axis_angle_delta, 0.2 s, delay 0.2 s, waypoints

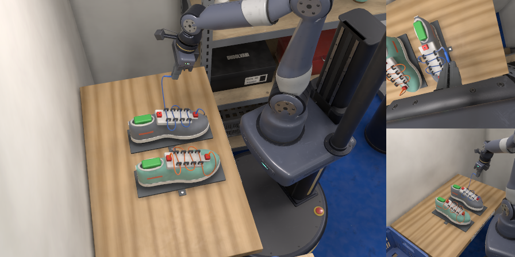R 323 -252 230, 28 -8 -96, -32 -95 -1, 2. Base. Camera 706 562 1239, -27 -49 -83, -88 48 0

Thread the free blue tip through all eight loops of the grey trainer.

position: 0.6 2.3 -3.6; rotation: 0.29 -0.09 -0.95 36.2; gripper: 0.0
base: 0.1 -0.1 0.0
